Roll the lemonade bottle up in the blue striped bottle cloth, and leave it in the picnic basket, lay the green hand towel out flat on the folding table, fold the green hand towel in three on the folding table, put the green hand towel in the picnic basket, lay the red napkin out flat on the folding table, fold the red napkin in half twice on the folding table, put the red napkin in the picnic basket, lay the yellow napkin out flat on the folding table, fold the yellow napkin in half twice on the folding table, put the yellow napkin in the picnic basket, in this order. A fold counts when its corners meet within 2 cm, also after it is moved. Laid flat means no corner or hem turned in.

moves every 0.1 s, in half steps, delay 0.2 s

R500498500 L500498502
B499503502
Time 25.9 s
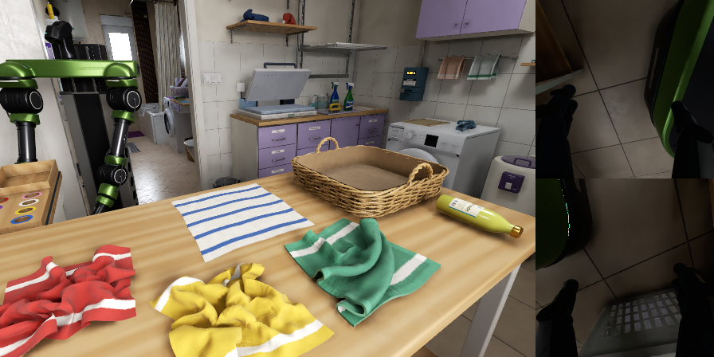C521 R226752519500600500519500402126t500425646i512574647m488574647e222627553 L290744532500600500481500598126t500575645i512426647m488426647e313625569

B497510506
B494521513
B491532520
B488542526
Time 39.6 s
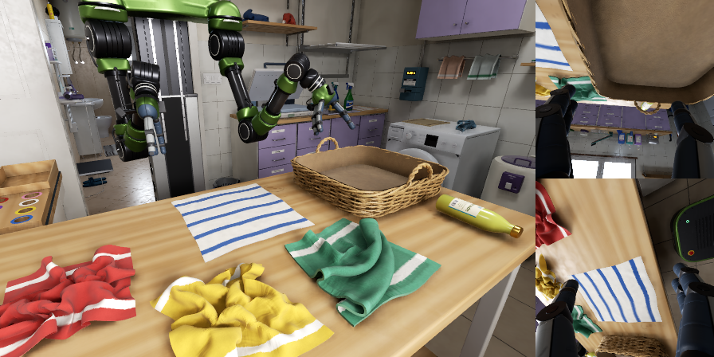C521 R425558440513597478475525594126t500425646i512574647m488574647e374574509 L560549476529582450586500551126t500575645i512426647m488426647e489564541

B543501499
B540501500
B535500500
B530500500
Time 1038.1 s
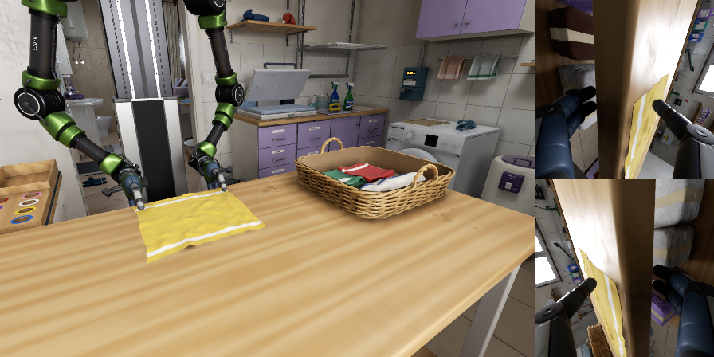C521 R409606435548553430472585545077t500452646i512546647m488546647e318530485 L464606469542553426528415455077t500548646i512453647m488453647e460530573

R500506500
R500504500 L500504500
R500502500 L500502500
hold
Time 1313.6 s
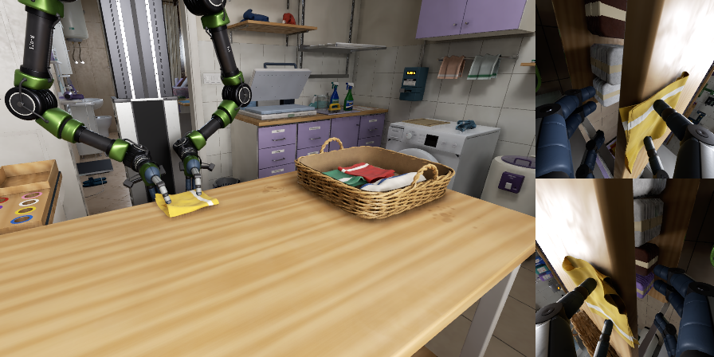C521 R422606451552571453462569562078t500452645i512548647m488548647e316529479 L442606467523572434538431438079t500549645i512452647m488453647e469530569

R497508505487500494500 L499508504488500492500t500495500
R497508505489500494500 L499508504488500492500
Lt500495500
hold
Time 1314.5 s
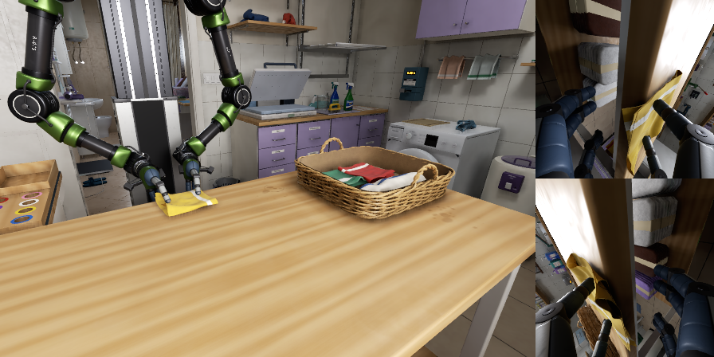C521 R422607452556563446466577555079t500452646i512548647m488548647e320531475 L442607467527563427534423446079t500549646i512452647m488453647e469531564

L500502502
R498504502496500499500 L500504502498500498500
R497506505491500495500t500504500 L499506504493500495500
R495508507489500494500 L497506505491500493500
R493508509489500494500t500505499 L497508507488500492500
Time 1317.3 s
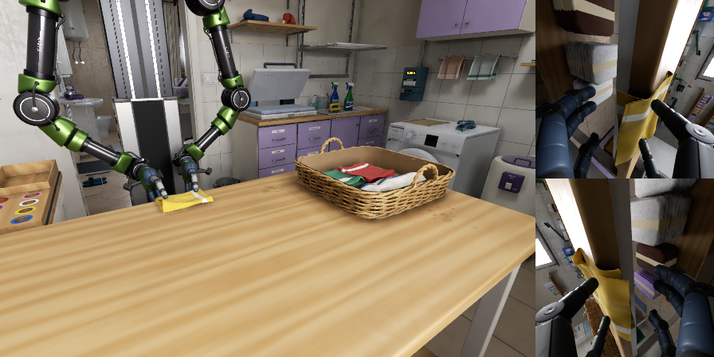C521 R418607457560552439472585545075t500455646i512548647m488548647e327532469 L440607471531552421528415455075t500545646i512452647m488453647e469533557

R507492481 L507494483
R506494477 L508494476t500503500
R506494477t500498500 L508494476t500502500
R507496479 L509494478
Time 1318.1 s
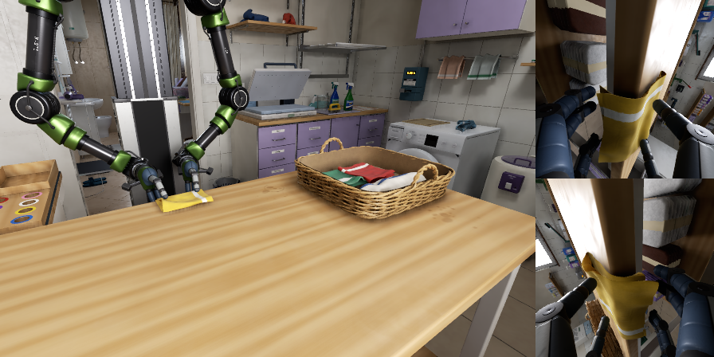C521 R420605451560552439472585545078t500452646i512548647m488548647e323531473 L442605465531553421528415455078t500548646i512452647m488453647e467533560

hold
R500500500
hold
hold
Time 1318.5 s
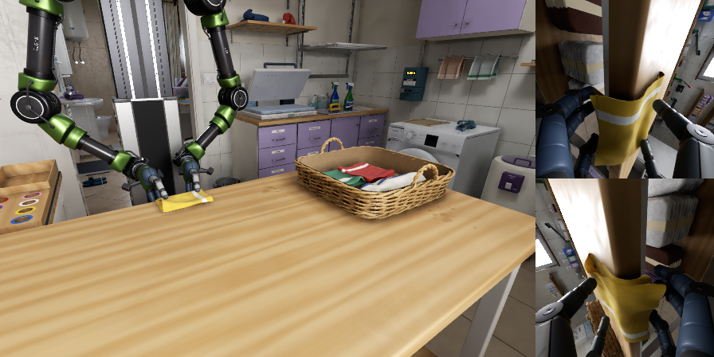C521 R421604450560552439472585545078t500452646i512548647m488548647e322531475 L443605464531553421528415455078t500548646i512452647m488453647e466533561

hold
R500498502t500508500i500492500m500492500 L500496502t500492500i500508500m500508500
R498496502t500511500i500488500m500488500 L498494502t500488500i500512500m500511500
R499494504t500511500i500488500m500488500 L499494504t500488500i500512500m500511500
R497494507i500494500m500493500 L497494505t500494500i500507500
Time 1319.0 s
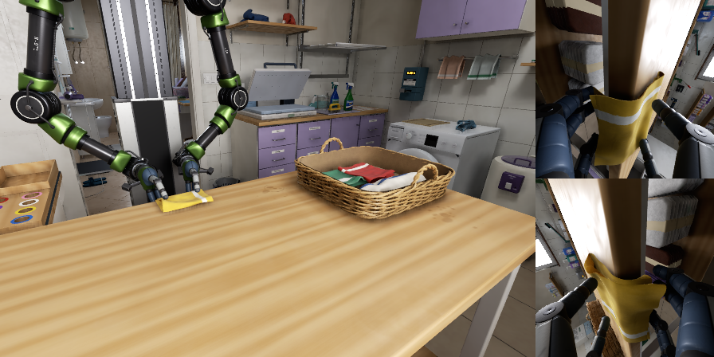C521 R421604450560552439472585545072t500455646i512544647m488544647e322531475 L443604464531553421528415455072t500545646i512456647m488456647e466533561

R495496507t500505499i500496500 L495496507t500495499m500504499
R495496509t500503500i500497500m500497500 L495496509t500497500i500503500m500503500
R495496509t500504499 L495496509t500496500m500503500
R495496509t500509498i500493499m500492499 L495496509t500491499i500508499m500507499
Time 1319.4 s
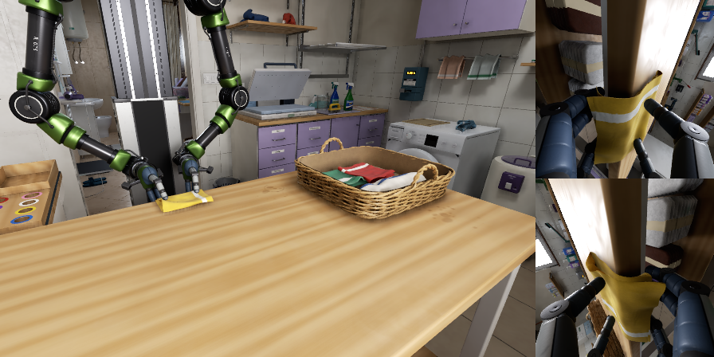C521 R420604451560552439472585545053t500465645i512535647m488535647e322531474 L442604464531552421528415455053t500535645i512465647m488465647e467532562

R495496509t500515497i500488498m500488498 L493496509t500498500i500502500m500502500
R495496509t500515496i500487497m500487497 L493496509t500493499i500506499m500506499
R495494509t500509499i500491499m500491499 L495494509t500503500i500499500m500499500
R495492507t500502500i500497500m500497500 L495492507
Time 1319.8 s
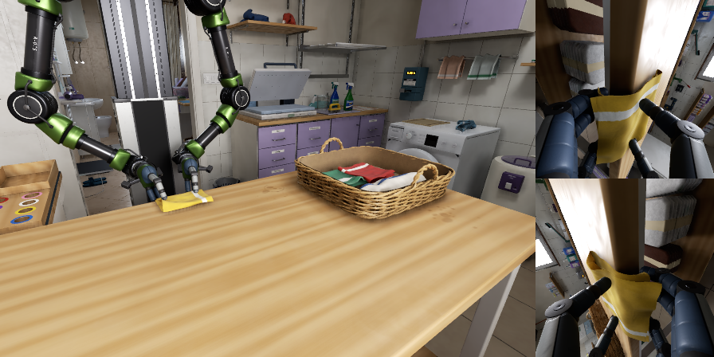C521 R420603452560552439472585545034t500476643i512527646m488526646e322531472 L441603466531552421528415455043t500529645i512469646m488469646e468532561

R497488507t500500501i500497500 L497488507
R497486505t500500501i500498500m500500501 L497486505t500502501
R497484505t500499502m500501501 L497484505
R495482507t500499501i500500501 L497482507
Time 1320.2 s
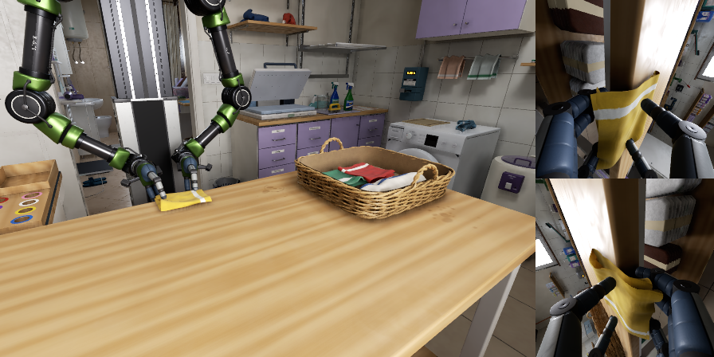C521 R419602453560552439472585545025t500479643i512522645m488521645e321531471 L441602467531553421528415455045t500531645i512469646m488469646e469532561

R495482507t500499501 L495480507
R495480509t500489501i500509501m500509501 L495480509
R495482509 L495482509
hold
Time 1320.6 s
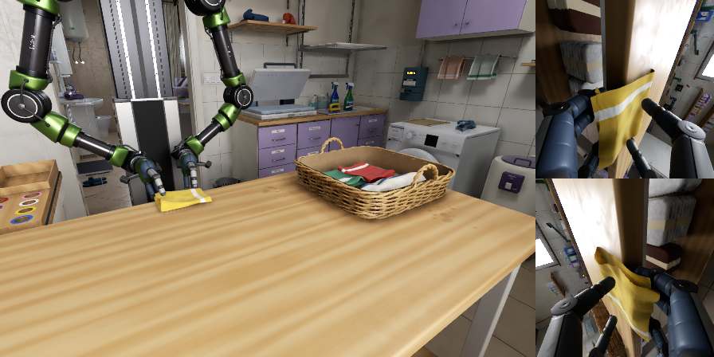C521 R419599454560552439472585545027t500478645i512522646m488522646e320530469 L440599468531553421528415455046t500532646i512469646m488469646e471531561

L497492505
hold
hold
L500500500
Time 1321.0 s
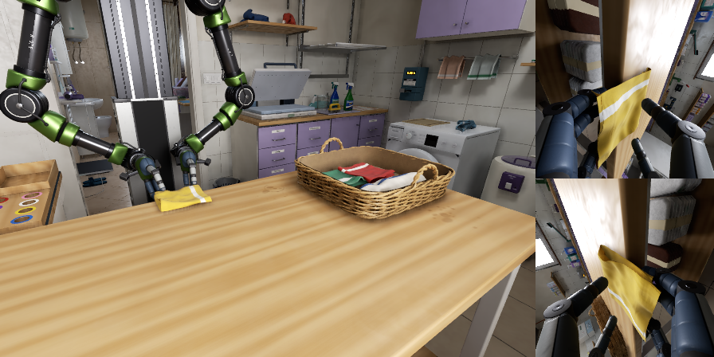C521 R418597455560552439472585545045t500468646i512530646m488530647e319529467 L440597468531553421528415455046t500532646i512469646m488469646e473531561

L500500500
hold
L498498502
R498496502 L498496502
R498492502 L497492505
R497490505 L497492505
R499490504 L497490505
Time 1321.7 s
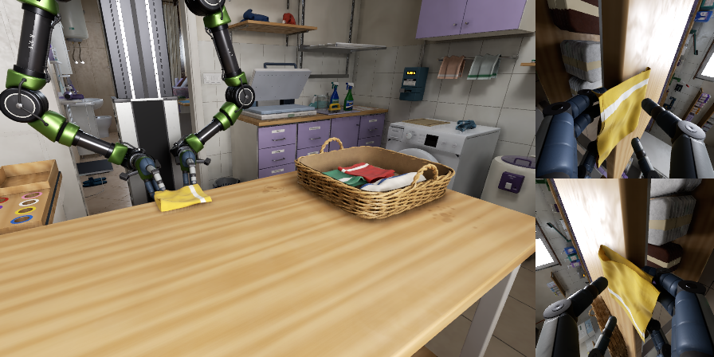C521 R418597455560552439472585545045t500468646i512531646m488530647e319529467 L440597469531553421528415455046t500532646i512469646m488469646e473531561

R499490504 L498490502
R498490502 L498490502
hold
hold
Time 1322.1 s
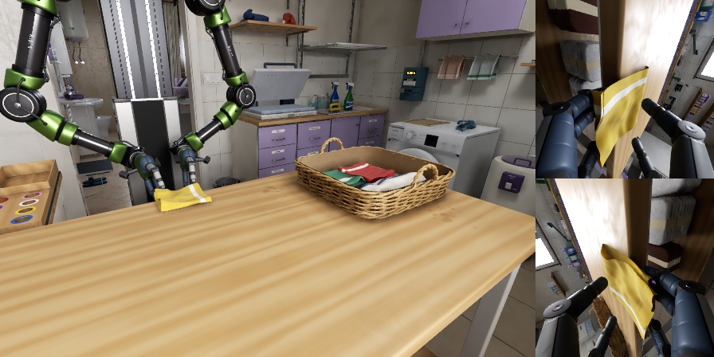C521 R418596456560552439472585545045t500468646i512531646m488530647e319529466 L439595469531553421528415455046t500532646i512469646m488469646e474530561

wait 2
R498500502t500505500i500495500m500495500 L500500502t500494500i500504501m500504501
R498502502 L498502502
R499504504t500505500m500495500 L499504504t500494500i500505500m500505500
R499506504t500505500i500495500m500495500 L497506505t500494500i500506500m500505500
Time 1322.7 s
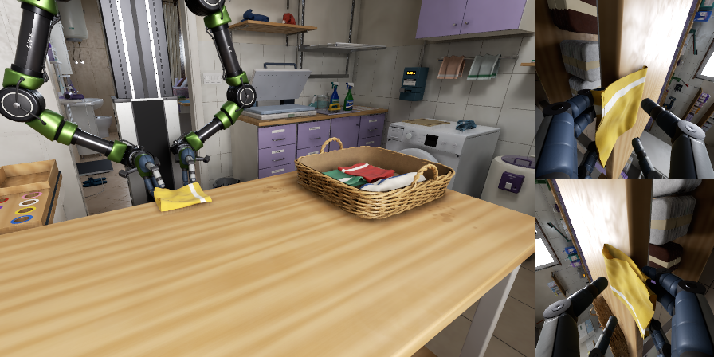C521 R418595456560552439472585545044t500469646i512530646m488530647e318529466 L439595469531553421528415455045t500531646i512469646m488469646e475530561

R499506506t500505500i500495500m500495500 L497506505t500494500i500506500m500506500
R497506505t500505500m500495500 L497506505t500494500i500506500m500505500
R497506505t500505500i500495500m500495500 L497506505t500494500i500506500m500505500
R497506505t500505500i500496500m500495500 L497506505t500494500i500506500m500506500
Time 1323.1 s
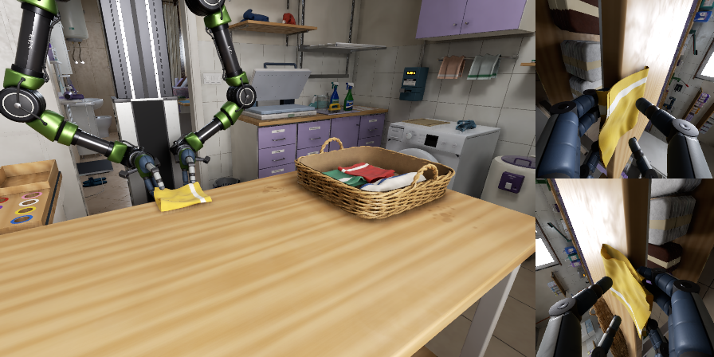C521 R417596456560552439472585545031t500475646i512524646m488523647e319529465 L439596470531552421528415455030t500523646i512476647m488475647e475530561

R497506505t500505500i500496500m500495500 L497506505t500494500i500506500m500505500
R497506505t500505500i500495500m500495500 L497506505t500494500i500506500m500506500
R497506505t500505500m500495500 L497506505t500494500i500506500m500506500
R497506505t500505500i500495500m500495500 L497508505t500494500i500506500m500506500
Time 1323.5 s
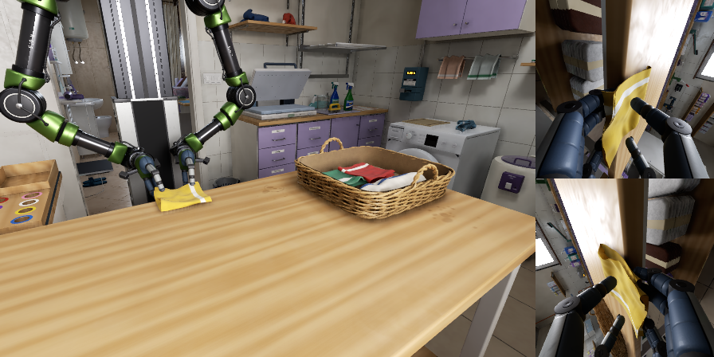C521 R417597457560552439472585545020t500481645i512519646m488518647e320529465 L438597470531552421528415455017t500516646i512482647m488481647e474531560

R497506505t500505500i500495500m500495500 L497508505t500494500i500506500m500506500
R497506505t500505500i500495500m500495500 L497506505t500494500i500506500m500506500
R497508505t500505500i500495500m500494500 L497506507t500494500i500506500m500506500
R497508505t500505500i500495500m500494500 L499506506t500494499i500507499m500506499
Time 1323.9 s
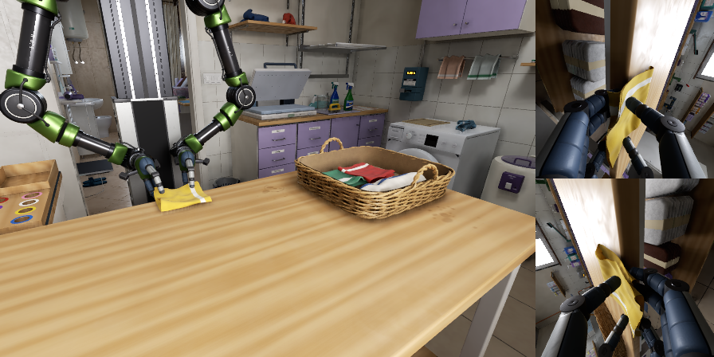C521 R417598457560552439472585545009t500487646i512514646m488512647e321529464 L438598471531552421528415455003t500509646i512489647m488488647e474531559

R497508507t500505500i500495500m500494500 L499506506t500497499i500508499m500507499
Rt500506500i500495500m500494500 L497506505i500509498m500508498
R499504504t500507499i500494500m500493499 L496506503t500495498i500505498m500504498
R498504502t500502499i500493500 L498504502t500487495i500508496m500508497
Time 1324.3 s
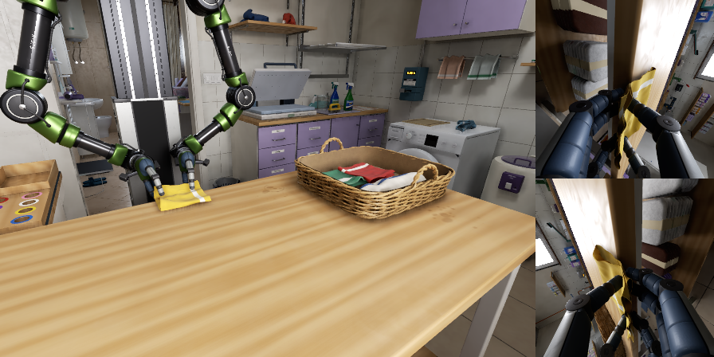C521 R416599458560552439472585545000t500491646i512509647m488507648e322530464 L438599472531552421528415455000t500508647i512492649m488490648e474531558

Ri500492499m500495498 Lt500482492i500512494m500512495
Rt500508497i500494497m500492497 Lt500479489i500516492m500515493
Rt500515494i500491495m500489495 L500500502
Rt500520491i500488493m500485493
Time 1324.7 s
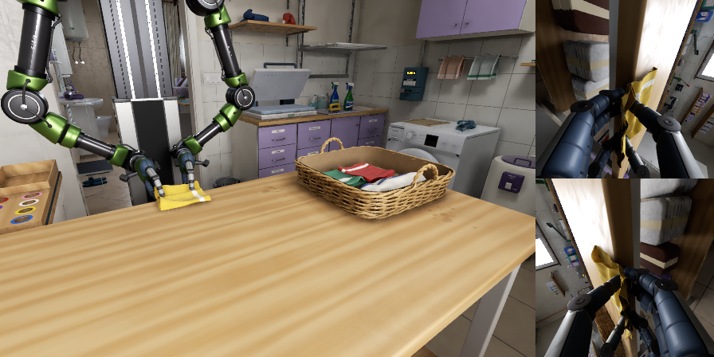C521 R416600458560552439472585545000t500490647i512506649m488506649e323530464 L437600472531552421528415455000t500508647i512492648m488491648e474531557

Rt500521490i500486493m500484492 Lt500480490
Rt500520490
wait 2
R500490500505500503500 L500490500505500503500
R500478500509500507500 L502480498509500505500
R502468498512500508500 L504470497513500508500
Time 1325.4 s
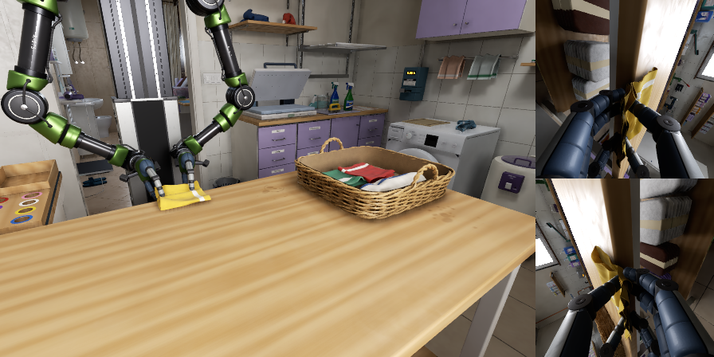C521 R416600458560552439472585545000t500492647i512506648m488506649e323530464 L437600472531553421528415455000t500507647i512492648m488491648e474531557

R503464495513500508500 L503464495513500508500
R503460493513500508500 L505460495514500510500
R505458491516500510500 L505458491514500510500
R506456489518500509500 L508456488516500510500
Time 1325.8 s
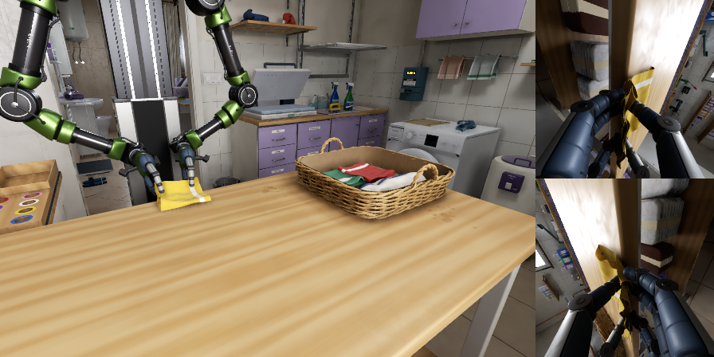C521 R416596458558559443468580551000t500492647i512506648m488506648e319528463 L438595471528559424531420449000t500507647i512492648m488491648e477530561

R508454485518500511500 L510454486518500511500
R511450482520500511500 L513450482520500511500
R514448477520500513500 L514448477520500513500
R518444473520500513500 L518444473520500513500
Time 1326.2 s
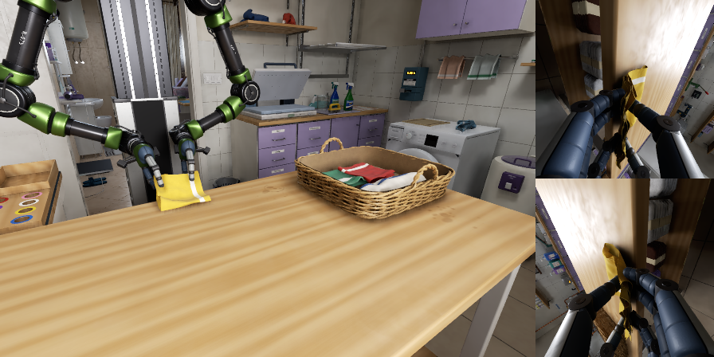C521 R417589456554567449464573558000t500492647i512506648m488506648e311525466 L439589470525567430536427442000t500507647i512492648m488491648e478527567

R519442468520500513500 L519442468518500513500
R521440466520500511500 L523440466518500513500
R522438464520500511500 L524438464520500513500
R526436459520500513500 L526436461520500513500
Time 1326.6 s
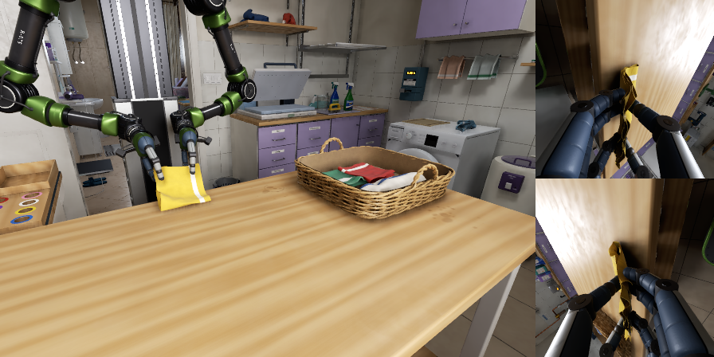C521 R420581452548577457459563566000t500492647i512506648m488506648e305523476 L441581465520577439541437434000t500507647i512492648m488491648e474526576

R527434455522500513500 L527434457520500513500
R530432450522500513500 L531432452521500515500
R532430448522498513500 L532430448523500514500
R532428448522498513500 L534428448523502514500
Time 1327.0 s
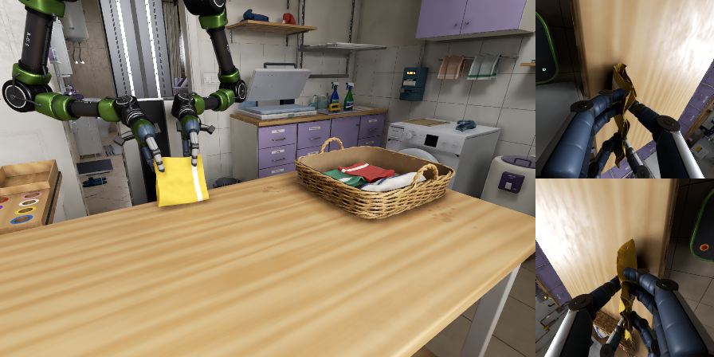C521 R424571446542584467455551573000t500492647i512506648m488506648e307525489 L445571459514585449545448427000t500507647i512493648m488491648e464527580

R532428448522498513500 L534428448522502513500
R534426448520498513500 L534426448520502511500
R534424446518498513500 L534426446518502511500
R534422446518498513500 L536424445518500511500
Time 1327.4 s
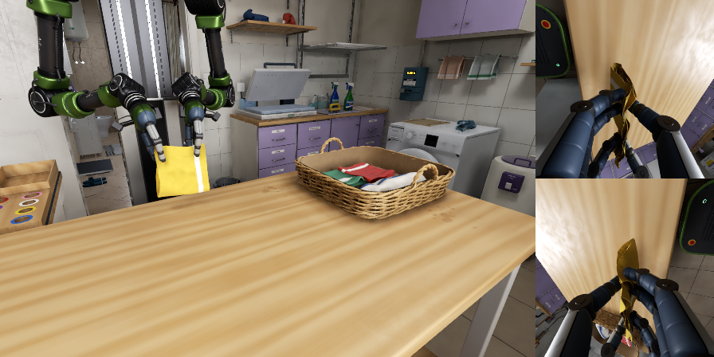C521 R429561438536590478452539579000t500493647i512506648m488506649e319530496 L450560451507591459549462422000t500507647i512493648m488491648e452531573

R534422446518498511500 L536424445518500511500
R534424446516498512500 L536424445518500509500
R533426444516500510500 L536426445515500508500
R533430444513500508500 L534428446513500508500
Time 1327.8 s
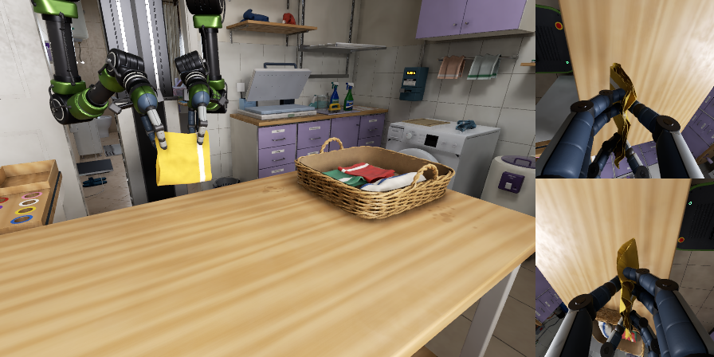C521 R434549429530594487449527582000t500493647i512506648m488506648e338535492 L456549443501595469551473419000t500507647i512493648m488491648e446536556

R532434448512500508500 L532434448511500506500
R522452464 L522452464509500505500
L513472482
hold
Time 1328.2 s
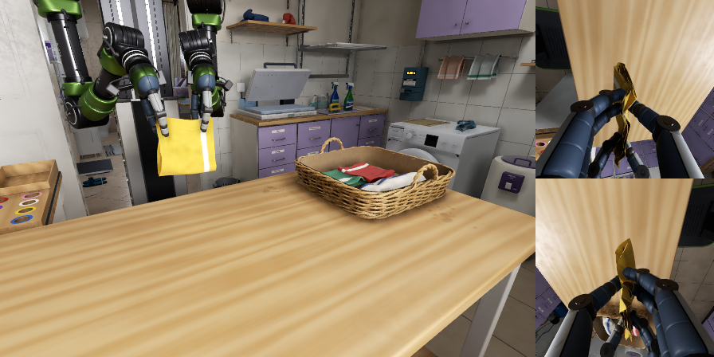C521 R440538421526596495448519583000t500493647i512506648m488506648e356537481 L461538434497597476552481417000t500507647i512493648m488491648e447537535

hold
hold
R498498500
hold
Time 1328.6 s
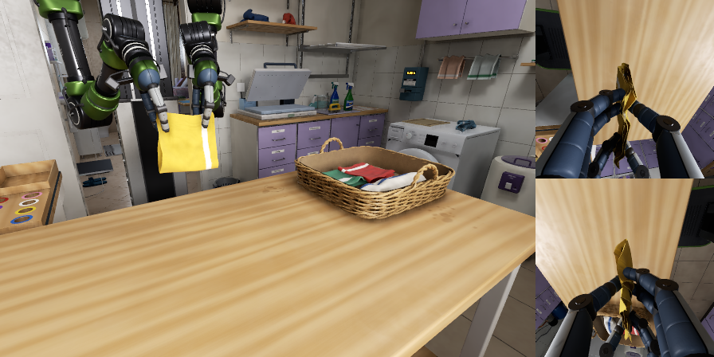C521 R441536419525597495448517583000t500493647i512506648m488506648e361536477 L462536432496597477552483416000t500507647i512493648m488491648e448536529

hold
hold
hold
hold
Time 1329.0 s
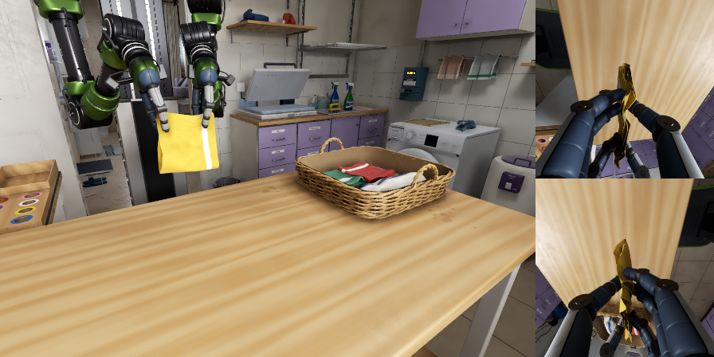C521 R441536419525597495448517583000t500493647i512506648m488506649e361536477 L462536432496597477552483416000t500507647i512493648m488491648e448536529

hold
hold
hold
hold
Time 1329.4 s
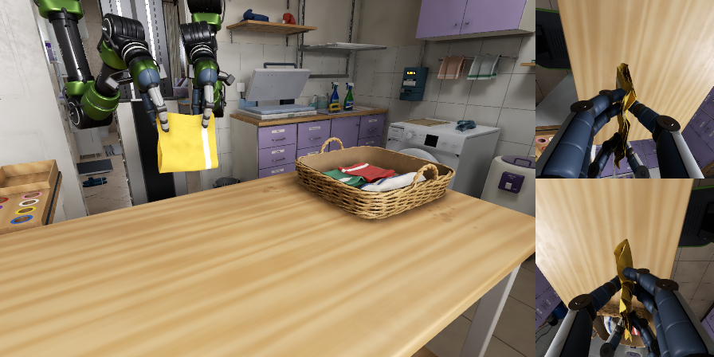C521 R441536419525597495448517583000t500493647i512506648m488506649e361536477 L462536432496597477552483416000t500507647i512493648m488491648e448536529

L500498502
B501504500
B502512500
B503521500
B503528500
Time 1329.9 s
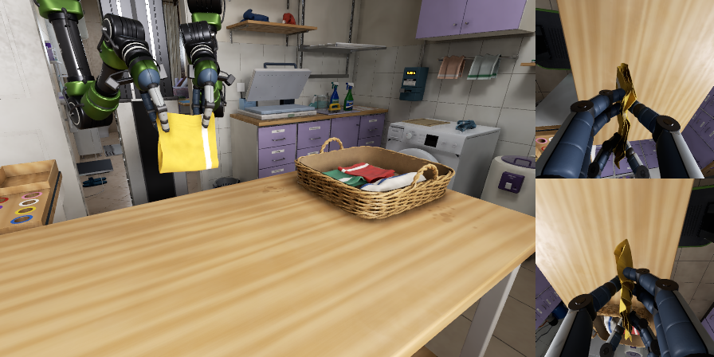C521 R441536419525597495448518583000t500493647i512506648m488506649e362536477 L462536432496597477552483416000t500507647i512493648m488491648e448536529

B505535500
B506542500
B507549500
B507554500
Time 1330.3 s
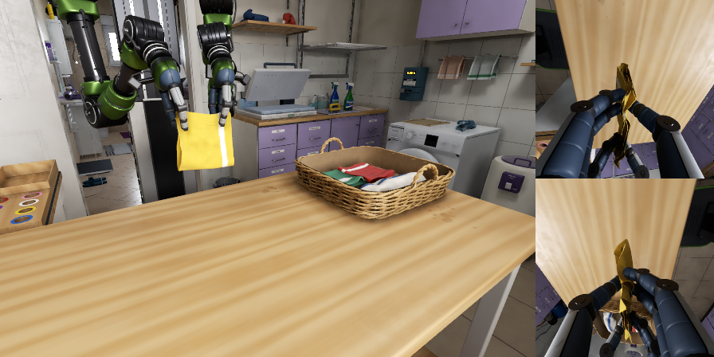C521 R453536424525597495448517583000t500493647i512506648m488506649e372536482 L474536438496597477552483416000t500507647i512493648m488491648e458536533

B508559500
B509563500
B509566500
B509568500
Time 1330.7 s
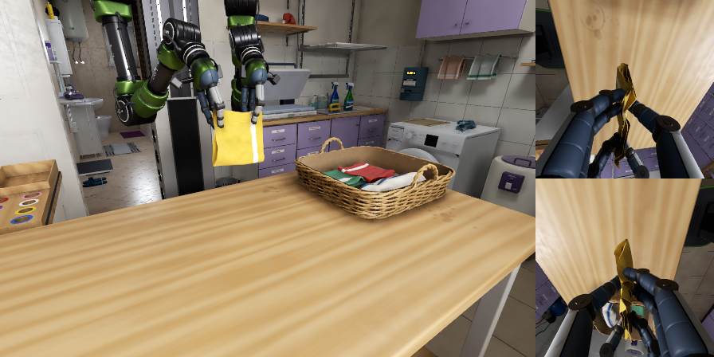C521 R475536434525597495448517583000t500493647i512506648m488506649e392536491 L496536447496597477552483416000t500507647i512493648m488491648e479536542

B510569500
B510570500
B510570500
B509568500
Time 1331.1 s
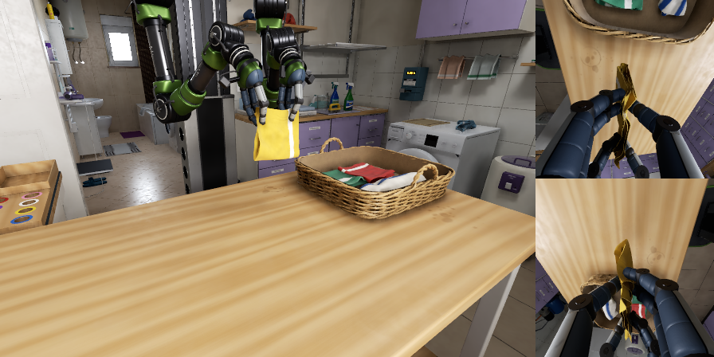C521 R502536446525597495448518583000t500493647i512506648m488506649e419536503 L523536459496597477552483416000t500507647i512493648m488491648e505536554

B509565500
B508562501
B508558501
B508553500
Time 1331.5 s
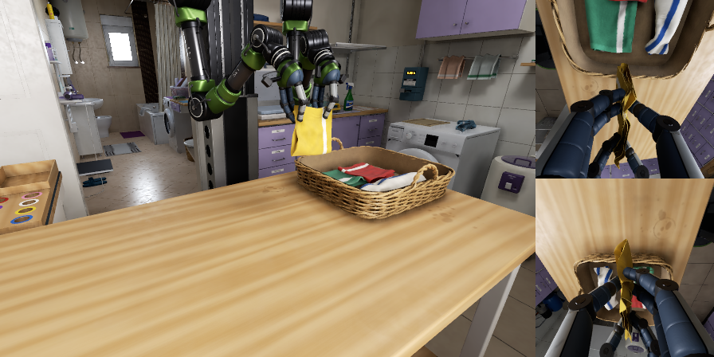C521 R528536458525597495448517583000t500493647i512506648m488506649e445536515 L550536471496597477552483416000t500507647i512493648m488491648e532536566

B507547500
B506541500
B504534500
B504527500
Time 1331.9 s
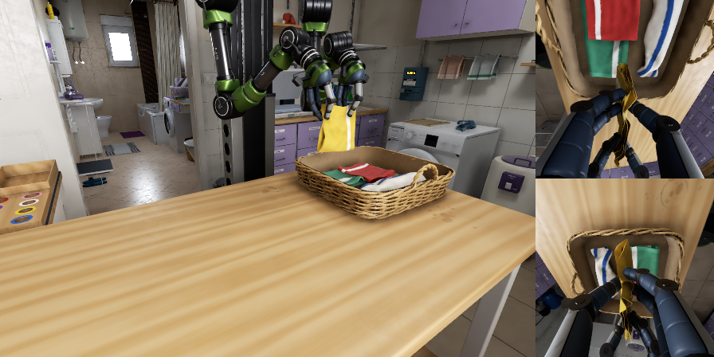C521 R549536467525597495448517583000t500493647i512506648m488506649e467536524 L570536480496597477552483417000t500507647i512493648m488491648e553536575

B502519500
B502511500
hold
hold
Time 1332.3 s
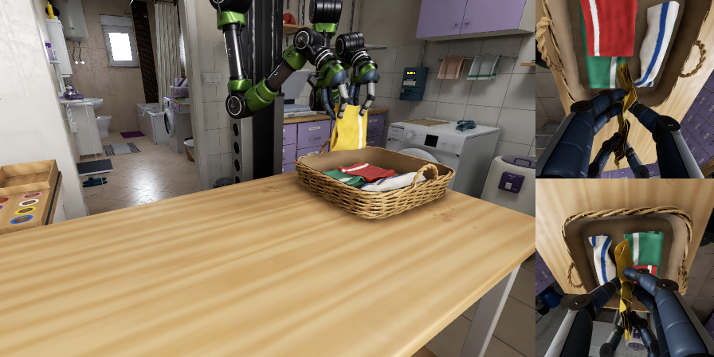C521 R558536471525597495448517583000t500493647i512506648m488506649e478536529 L580536485496597477552483417000t500507647i512493648m488491648e564536580

hold
hold
hold
hold
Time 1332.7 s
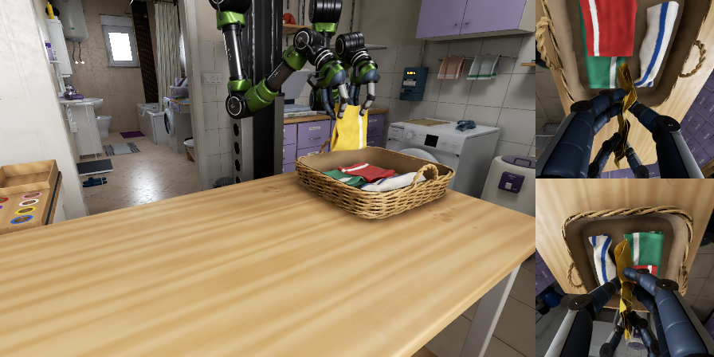C521 R558536471525597495448517583000t500493647i512506648m488506649e479536529 L579536484496597477552483416000t500507647i512493648m488491648e565536581

R506512489 L508512488
R510524472 L512526472
R512536460 L514536459
R513540457500502500500 L513540457
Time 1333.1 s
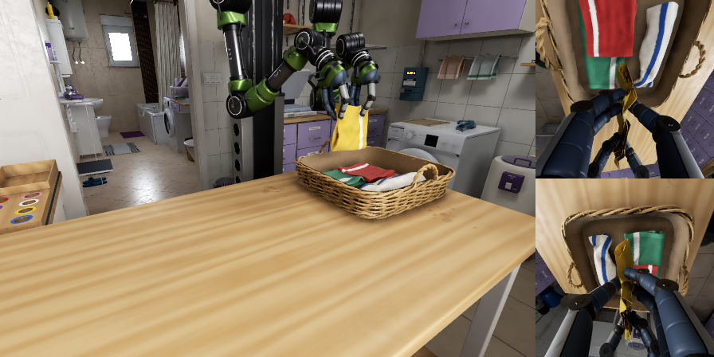C521 R559537470525597495448517583000t500493647i512506648m488506649e479536529 L580537483496597477552483416000t500507647i512493648m488491648e565536581

R510544462 L512542462498502500500
R509544468 L511544470
R506544475 L508546476
R503546479 L505546481
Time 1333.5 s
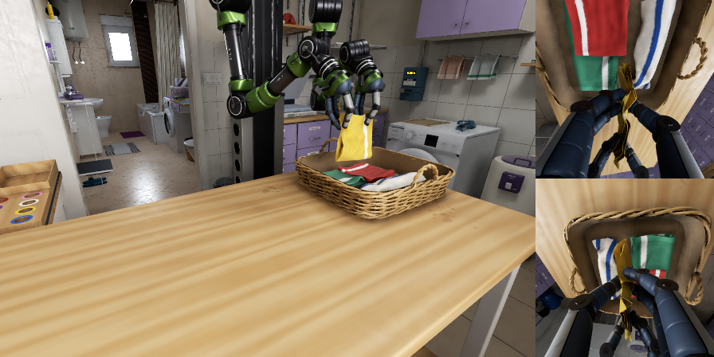C521 R561543463525597496448517584000t500493647i512506648m488506649e480536528 L582543477496597477552483416000t500507647i512493648m488491648e566535578

R501548482 L503548483
R499550484 L501548484
R500550486 L500548486
R498548490 L500546490
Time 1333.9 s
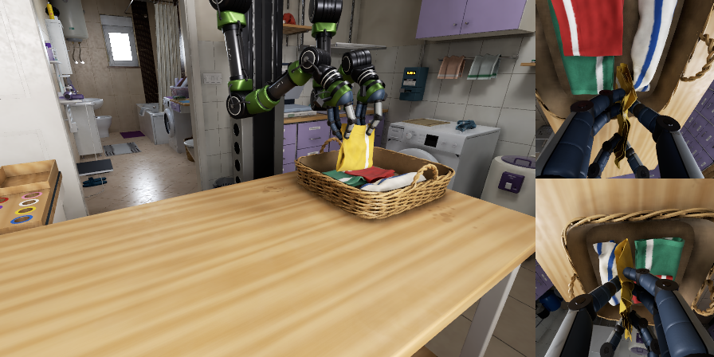C521 R562550460525597495448517584000t500493647i512506648m488506649e479536528 L583551473495597477551483416000t500507647i512493648m488491648e566536578

R497544494 L499544496
R498540498 L500540500
R496536503 L498536502
R497532505 L497532505
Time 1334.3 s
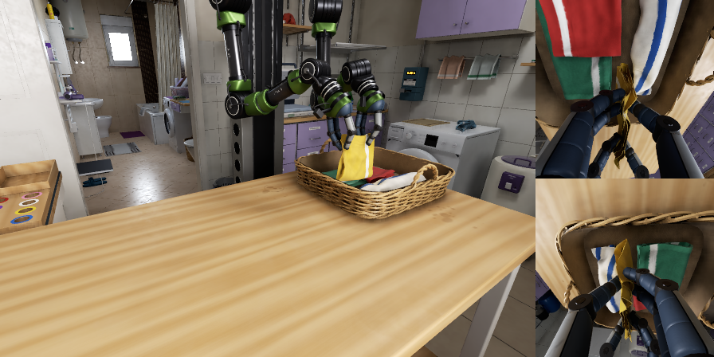C521 R562558458525597495448517584000t500493647i512506648m488506649e478536529 L583558471495597477552483416000t500507647i512493648m488491648e566536579

R495528507 L497528507
R493526507 L495526509
R490522512500500498500 L492524513
R488520516498500498500 L489520518498500498500
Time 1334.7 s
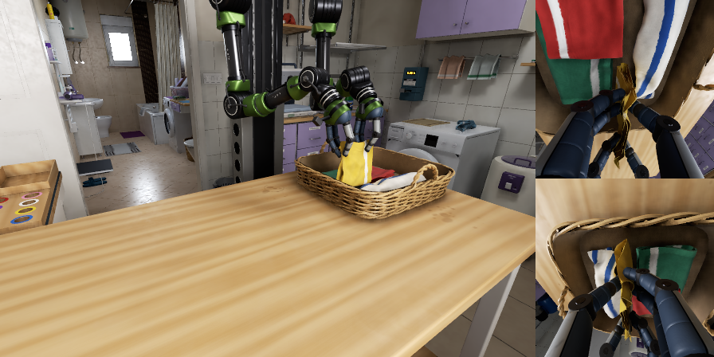C521 R561563458525597495448517584000t500493647i512506648m488506649e476536530 L583563472495597477552483416000t500507647i512493648m488491648e565536581

R486518523 L487518522
R484518525498500498500 L486518525
R484518525498500498500 L486518525498500498500
R486520523498500498500 L486518525498500498500
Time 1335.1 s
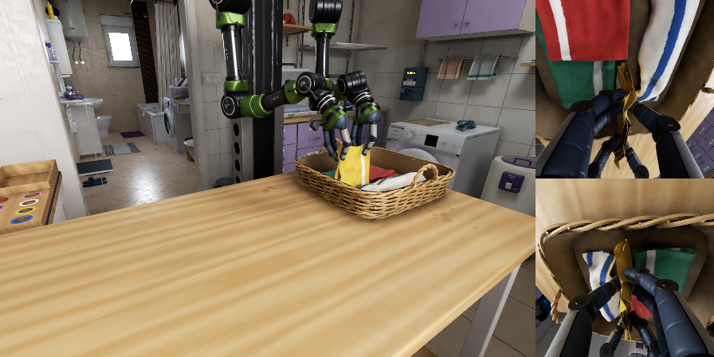C521 R560567461525597495448518584000t500493647i512506648m488506649e473537533 L582567474496597476551482416000t500507647i512493648m488491648e565536585

R486520523496500499500 L488520524497500496500
R486520523 L487520522495500497500
R485520521496500499500 L487520522
R485520521497500496500 L487520522496500499500
